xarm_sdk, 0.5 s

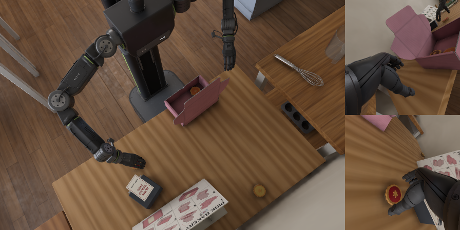R 483 -410 832, 11 -4 -99, 61 79 4, 81, tips 13 -8 103, 18 88 105, 4 88 105, -10 87 102, -24 87 86. L 367 272 911, 34 -25 -91, -73 54 -42, 66, tips 12 0 105, 18 -79 105, 3 -79 105, -10 -79 102, -23 -77 91. Base. Camera 877 -319 2122, -35 15 -93, 59 81 -9
right.set_servo_cartesian([482.6, -409.9, 831.8, 177.9, 6.1, 142.1])
right.set_gripper_position(850)
right.move_thumb(13.1, -8.3, 103.5)
right.move_index(18.1, 87.6, 104.8)
right.move_middle(3.5, 87.7, 105.1)
right.move_ring(-10.0, 87.5, 102.1)
right.move_little(-23.7, 86.7, 86.5)
left.set_servo_cartesian([367.0, 272.0, 911.1, -154.9, 0.0, -126.7])
left.set_gripper_position(696)
left.move_thumb(12.4, -0.3, 104.7)
left.move_index(17.9, -78.8, 105.4)
left.move_middle(3.4, -78.8, 105.0)
left.move_ring(-10.3, -79.1, 102.1)
left.move_little(-22.7, -77.4, 90.8)
base.move(0.0, 0.0, 0.0)

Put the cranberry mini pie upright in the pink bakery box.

right.set_servo_cartesian([483.0, -411.1, 818.1, 177.9, 6.2, 142.2])
right.set_gripper_position(651)
right.move_thumb(12.6, 5.8, 104.6)
right.move_index(18.1, 76.8, 104.9)
right.move_middle(3.5, 76.9, 105.1)
right.move_ring(-10.6, 76.7, 102.1)
right.move_little(-23.6, 78.9, 90.1)
left.set_servo_cartesian([367.2, 271.9, 911.0, -154.9, -0.1, -126.7])
left.set_gripper_position(694)
left.move_thumb(12.4, -0.4, 104.7)
left.move_index(17.6, -79.5, 105.6)
left.move_ring(-10.3, -79.4, 102.1)
left.move_little(-23.8, -80.3, 90.3)
base.move(-0.2, 0.1, 0.0)
